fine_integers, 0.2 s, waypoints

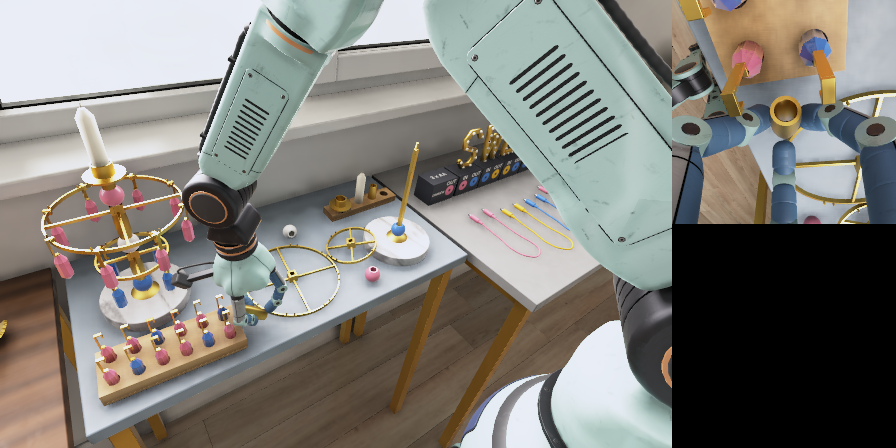R 389 218 47, -2 -12 -99, 74 -67 6, 22, tips 0 -17 146, 16 10 146, -19 11 147. Base. Camera -16 363 574, 63 -46 -62, -54 -84 7
38949,21839,4651,27857,12216,-1022,2245,0,-1727,14609,1589,979,14607,-1883,1088,14681,0,0,0

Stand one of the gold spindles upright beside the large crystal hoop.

38951,21738,5551,27857,12210,-1037,747,0,-1280,14435,1247,511,14408,-1849,1074,14669,0,-2,0
